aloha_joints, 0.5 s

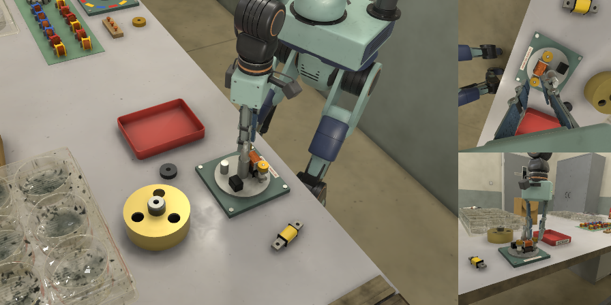R joints -22 29 -13 111 10 41 75, 473 91 89, 0 0 -100, 95 30 0, 28. Torso joints 319. Base. Camera 1084 451 755, -59 -39 -71, -59 80 5
[-0.390, 0.507, -0.232, 1.944, 0.178, 0.713, 1.316, 0.21, 0.319, 0.000, 0.000, 0.000]

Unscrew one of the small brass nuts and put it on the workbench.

[-0.612, 0.553, -0.511, 1.945, 0.398, 0.747, 2.290, 0.21, 0.319, 0.000, 0.000, 0.000]
